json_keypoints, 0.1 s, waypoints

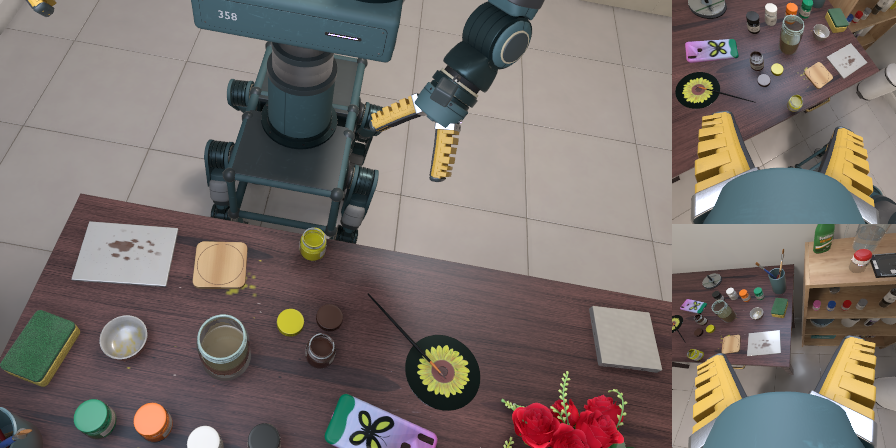R 475 -334 1099, 77 13 -62, 16 -99 0, 87. L 480 222 981, 54 -43 -73, -58 -82 5, 81. Camera 998 143 1596, -52 0 -85, -15 98 9
{"right": {"points": [381.8, -349.3, 1173.7, 465.8, -280.9, 1099.3, 483.3, -386.5, 1099.1]}, "left": {"points": [415.8, 273.6, 1068.0, 451.0, 181.2, 983.4, 509.2, 263.4, 977.9]}}

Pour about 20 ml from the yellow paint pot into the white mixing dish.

{"right": {"points": [381.8, -349.5, 1173.7, 465.8, -281.1, 1099.3, 483.4, -386.6, 1099.1]}, "left": {"points": [420.0, 245.2, 1063.2, 450.3, 164.2, 967.0, 502.1, 245.9, 963.2]}}
